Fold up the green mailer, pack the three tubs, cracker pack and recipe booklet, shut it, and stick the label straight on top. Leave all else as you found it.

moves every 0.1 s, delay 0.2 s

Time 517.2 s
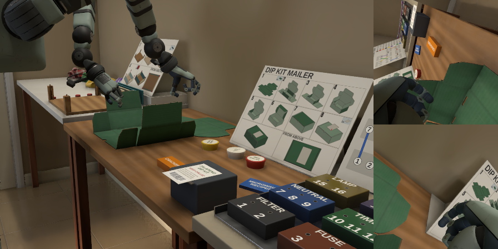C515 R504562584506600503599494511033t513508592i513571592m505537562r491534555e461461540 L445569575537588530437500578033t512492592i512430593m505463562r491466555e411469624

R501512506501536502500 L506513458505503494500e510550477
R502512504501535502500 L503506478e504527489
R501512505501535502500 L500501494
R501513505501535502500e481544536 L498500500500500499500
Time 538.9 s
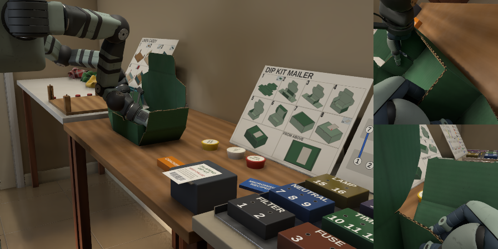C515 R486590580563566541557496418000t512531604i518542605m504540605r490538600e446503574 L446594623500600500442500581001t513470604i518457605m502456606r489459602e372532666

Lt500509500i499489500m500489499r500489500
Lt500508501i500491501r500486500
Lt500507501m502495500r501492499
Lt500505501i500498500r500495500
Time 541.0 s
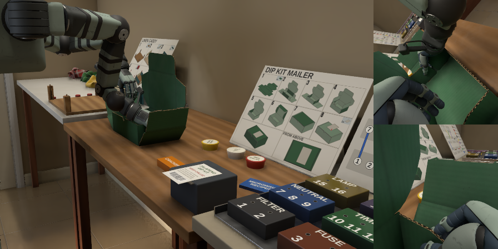C515 R487590580564565541557496418000t511532604i516542605m502541605r490540600e446503574 L445568628503600495440506580028t513481604i518440605m503440605r489439602e371521672

L483484540497499498500
L478497541
L476504541499500499500
L479517535494500496500
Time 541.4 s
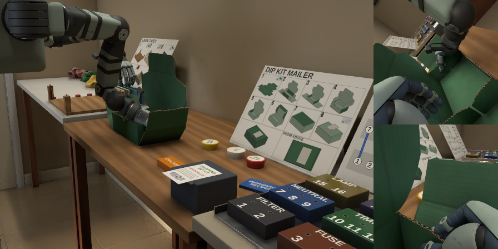C515 R486590580564565541557496418000t511532604i516542605m502541605r490540600e446503574 L440558644509599489439514578034t513484604i518437605m503437606r489436602e361514677

Ri500485493m503490495r500499500 L484533527488500491500
L489532515489500491500
L495516506
hold
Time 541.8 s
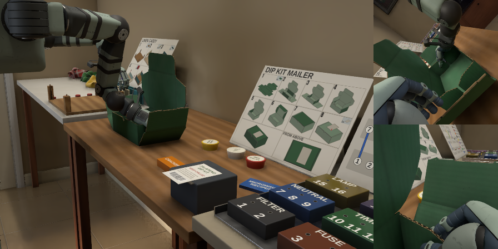C515 R486590580564565541557496418000t511532604i517542605m502541605r490540601e446503574 L433568658517596478441528576034t513484604i518437605m503437606r489436602e350514679

hold
hold
hold
Rt502532482m503489494
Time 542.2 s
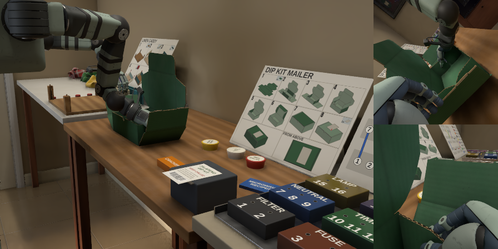C515 R487590580563565541557496418000t512532604i518542605m502541605r490540601e446503574 L432569659519595476442531575034t513484604i518437605m503437606r489436602e348516679

L498508499498500498500
L496523501493499495500
L498532497490498493500
L505531487490497492500
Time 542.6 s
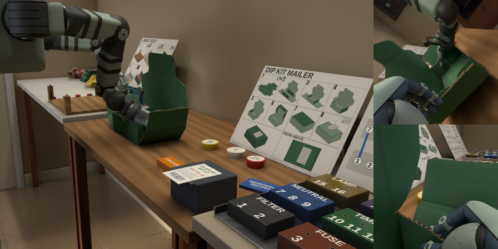C515 R486590580563565541557496418000t512532604i518542605m503541605r490540601e446503574 L432572659521594474442534574034t513484604i518437605m503437606r489436602e348517678

L511523479492498492500
L513516476493500494500
L514506477495502496500
L514497478497504497500
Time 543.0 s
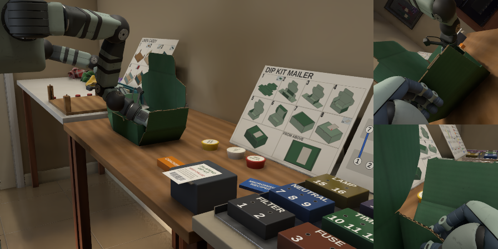C515 R486590580563565541557496418000t512532604i518542606m503541605r490540601e446503574 L435584653532587461445550567034t513484604i518437605m503437606r489436602e348525675

Rt503533482r500499500 L514490479499504498500
L513487479500504500500
L513487478501504501500e514502497
L514488477501504501500
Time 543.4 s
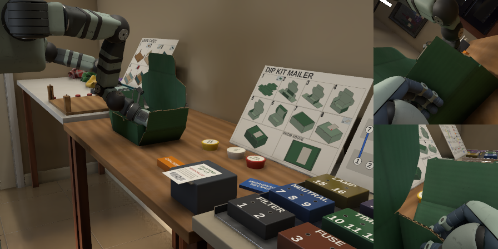C515 R486590580563565541557496418000t512532604i518542605m503541605r489540601e446503574 L441582644532584456450554568034t513484604i518437605m503437605r489436602e353528674

L514491476m500499500
L513494478501501500500
L512499479
L512504480
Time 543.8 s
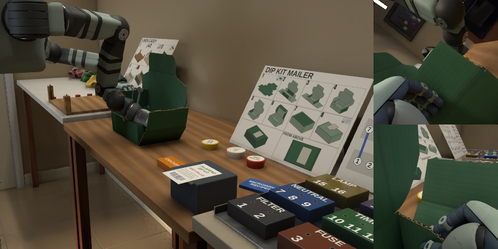C515 R486590580563565541557496418000t512532604i518542606m503541605r489541602e446503574 L447578635529585456453553570034t513484604i518437605m503438605r489436602e358529672

L510509483503500502500
L508512485510501507500i500496501
Rt502532481i498483491 L507513486517501512500i500495501e522494495
L505514488521500515500m500497501
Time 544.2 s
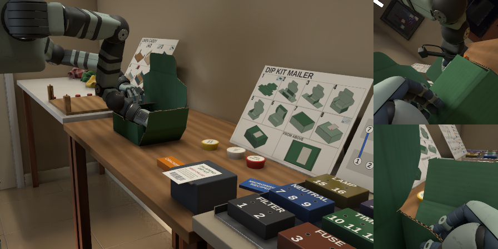C515 R486590580564565541557496418000t513533604i518543606m503541605r489540601e446504574 L451579629528586458452550572032t513484604i518440604m503438605r489436602e362531670

L503517493522499515500i500499500
L501520498521500514500i500501500
L499517500515500510500
L499509500508500505500i500502500m500502500
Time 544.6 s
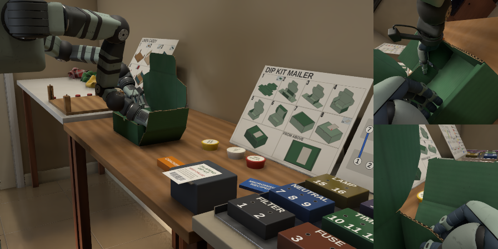C515 R487590580564565541557496418000t513533604i517543605m503541605r489540601e446504574 L453586626510598485446518582037t513484604i518435605m503435605r489436602e372527669

L499503501503500502500
Li500502500m500502500r501501500
Li500502500m500503500
Lt500499500i500501500m500501500
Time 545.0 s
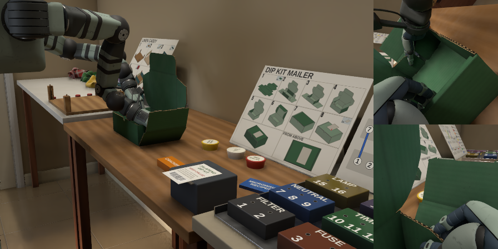C515 R486590580564565541557496418000t513533604i517543605m503541605r489540601e446504574 L452589626503600496445505583036t513485604i518436605m503435605r489436602e378525667

L500501500t500496500m500499500r500499500
L500502501501500501500i500499500m500499500
L501503501t500496500i499500500
L502503501501500501500t500496500i500501500
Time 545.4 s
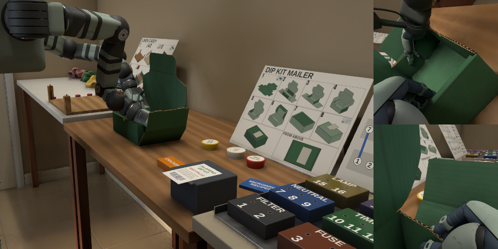C515 R486590580564565541557496418000t513533604i517543605m503541605r489540601e446504574 L452589626503600496445505583035t513483604i518436605m503435605r490436602e378525667

L502503501i500501500
L501503502502499501500t500497500
L501503502t500497500
L501503501502500501500
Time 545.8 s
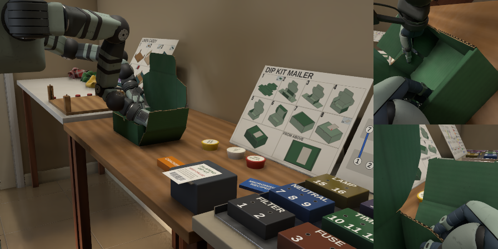C515 R486590580564565541557496418000t513533604i517543605m503541605r489540601e446504574 L453591627501600497445503584031t513478604i518435605m503434605r490435602e380525666

L501503501t500497500
L501502501
L500502502
Rt502532481i499484493m502488493 L500503502t499498500
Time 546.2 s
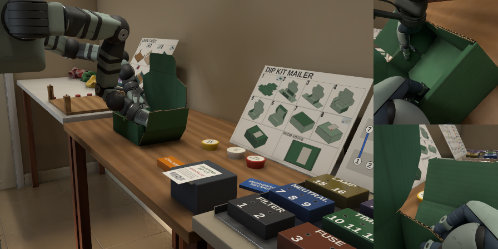C515 R486590580564565541557496418000t513533604i517543605m503541605r489540601e446504574 L454592628500600499445501583028t513475604i518435605m503434605r490434602e381524665

L499503502i500501500
L498503502i500501500m500501500
L498504503t500498500r499500500
L498505503t500498500i500501500m500501500
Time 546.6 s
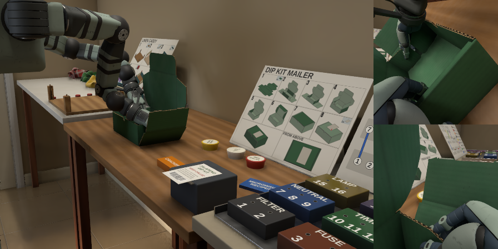C515 R486590580564565541557496418000t513533604i519543606m503541605r489540601e446504574 L454592628501600499445501584027t512473604i518434606m503433605r490434602e381524665

L497505503t500498500i500501500m500501500
L497505503501499501500t500498500i500501500m500501500r501500500
Lt500498500i500501500m500501500r501500500
L497504503t500498500i499500500m500501500
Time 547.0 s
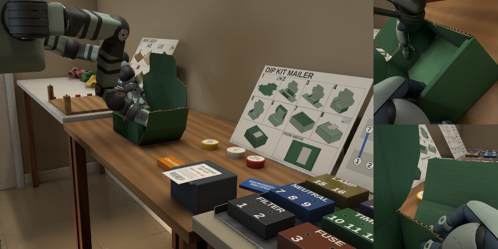C515 R486590580564565541557496418000t513532604i519543606m503541605r489540601e446504574 L454593628501600499445501584027t513472604i518432606m504432605r489432602e381525665

Lt500498500m500501500
Lt500498500m500501500r499500500
Lt500498500i500500499m500501500
Lt500498500i501500500
Lt500498500m500501500
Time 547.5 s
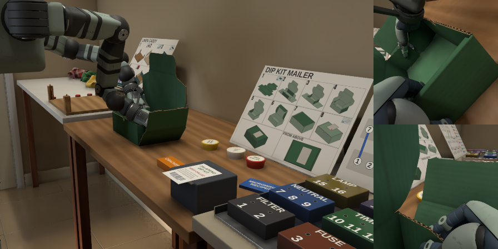C515 R486590580564565541557496418000t513532604i519543606m503541605r489540602e446504574 L453593629501600500445501583026t513468604i518430605m504429605r489430602e380525665

Lt500498500i500501500m500501500r501500500
Lt500498500i499501500
Lt500501500m500501500
Ri497483492 Lt501491496i500508500m500504500r500502500
Lt502480490i500515499m500508499r500504500
Lt504472484i500520497m500511498r500505500
Lt503474486i499519497r500505500
Lr500505500
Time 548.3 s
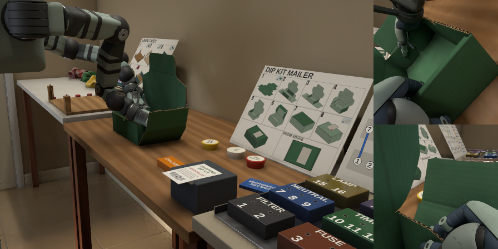C515 R486590580564565541557496418000t512532604i518543606m503541605r489540602e446503574 L453594629501600500445500583022t513465603i518431605m504430605r490430602e380525665

Lr500505500
hold
Lt504476486r500505500
hold
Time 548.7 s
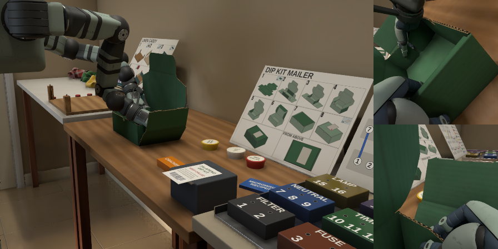C515 R486590580564565541557496418000t512532604i518543606m503541605r489540602e446504574 L453594629501600500445501583020t513464603i518432605m504431605r490431602e380525665

hold
hold
hold
Lt503477487r500505499
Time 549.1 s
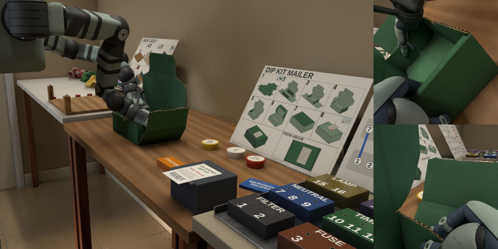C515 R486590580564565541557496418000t513532604i518543606m503541605r489540602e446504574 L453594629501600500445501583018t513463603i518433605m504432605r490432602e380525665

hold
hold
hold
Lt504476487i500516497m500508499
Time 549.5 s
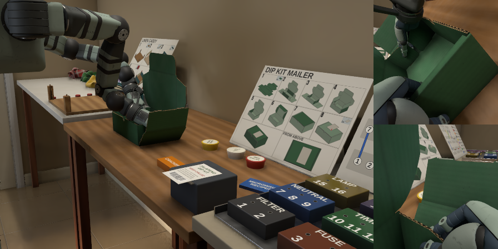C515 R486590580564565541557496418000t513532604i518543606m503541605r489540602e446504574 L453594629501600500445501583017t513463603i517434605m503432604r489433601e380525665

hold
hold
hold
Lt503477487r501504500
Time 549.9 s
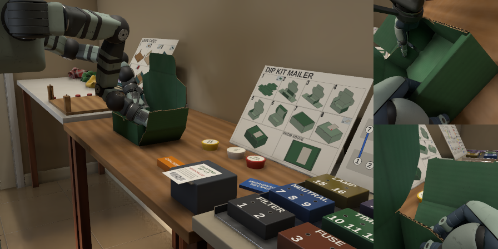C515 R486590580564565541557496418000t513532604i518543606m503541605r489540601e446504574 L453594630500600500445500583015t513462603i518435605m503434604r489433601e380525665

hold
hold
Lt503477487i499515497m500507499r500504500
hold
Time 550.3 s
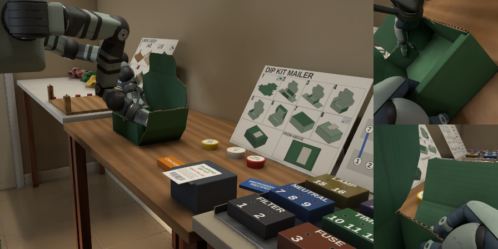C515 R486590580564565541557496418000t513532604i518543606m503541605r489540601e446504574 L453594630500600500445500583013t513462602i518436605m503435604r490435601e380525666

hold
hold
Lt503476487r500504500
hold
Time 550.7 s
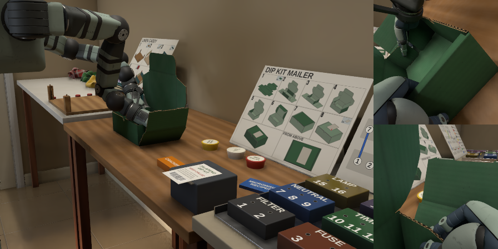C515 R486590580564565541557496418000t513532604i518543606m503541605r489540601e446504574 L453594630500600500445500583011t513461602i517437605m503436604r490436601e380525666

hold
hold
Lr500504499
hold
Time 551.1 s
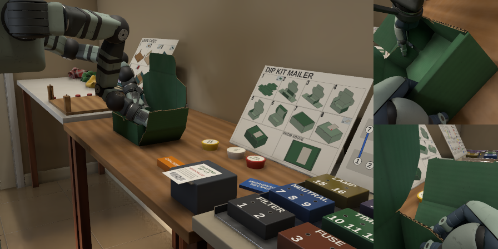C515 R486590580564565541557496418000t513532604i518543606m503541605r489540601e446504574 L453594630500600500445500583009t513460602i517438605m503437604r490437602e380525666

hold
L501500497498500499500r500504500e500505498
L501499497497500498500t503479488
L500499497496500497500t503478488i500512497m500505499
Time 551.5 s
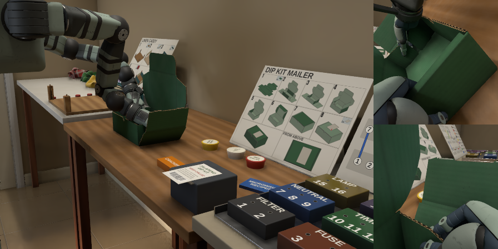C515 R486590580564565541557496418000t513533604i518543606m503541605r489540601e446504574 L453594630500600500444500583007t513459602i517440604m503438604r490438601e380525666

L501499497496501497500r501504499
L501498497496501497500i500512497m500505499r501505499
L500498497496500498500
Ri498482491m501489494r500500501 L500498497496500497500
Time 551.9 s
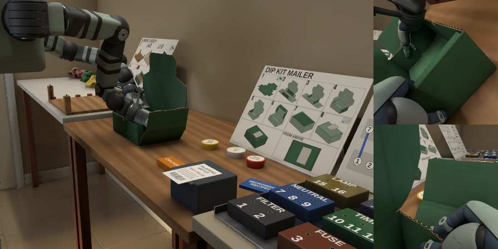C515 R486590580564565541557496418000t513533604i518543606m503541605r489540601e446504574 L453594630503600495445506583004t513457602i517441604m503439604r490439602e378526666

L500498498497500497500
Lr500505499
Rm500490495r501498499
hold
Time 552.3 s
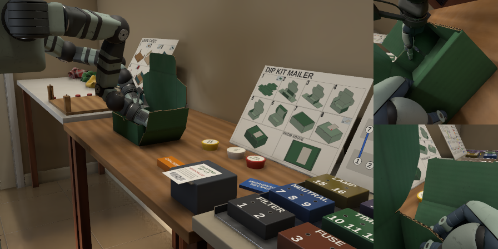C515 R486590580564565541557496418000t513533604i518543606m504541605r489541603e446504574 L452594630506599491445511583004t513457602i518441604m503440604r490439602e376527667

hold
Rt500522490i498488495m500493497 L501499497500500500500
Rt500506498i500497499m500498499r499500500 L501499497501500501500
Rt500499500i501500500m501500500r500501500 L501499497502500501500
R499502499i502501500m501501500 L501499496502500501500
R499495499t500500499m501501500r500502500 L501499496502500501500
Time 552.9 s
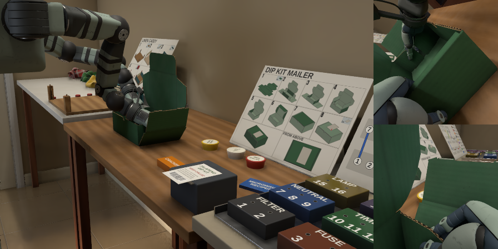C515 R486590580564565541557496418000t513532604i516543606m503541605r490540602e446504574 L452594630505600492445510583004t513457602i518441604m503440604r490439602e377527666

R497484499501499500500t499500500i500501500m500501500r500502500e495484505 L501499496502500501500
R489469495497496506500t499497500i500504500m500504500r500504500e496458504 L501499497503500502500t503480489e503500498
R480458493492493512500t499493499i500510499m500508498r500509500 Le506500496
R474457493489490514500t500491499i500512498m500512499r500514501 Lt503479489i499514496m500506498
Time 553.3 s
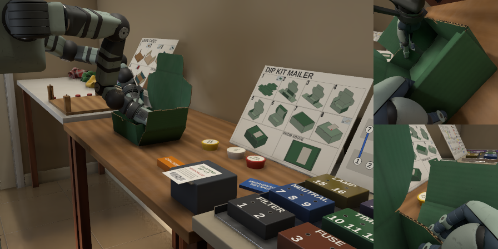C515 R486587580563565542557497418002t513530604i518546606m505543606r490542602e445500575 L453594630504600495445506583004t513457602i518441604m503440604r490439602e378526666

R474464496488485513500t500494500i500508499m499510500r500511500 L499500499501499500500
R479477500487477508500t500498501i500503500m499506501
R485487503487470502500 L500500499
R487493505488467500500
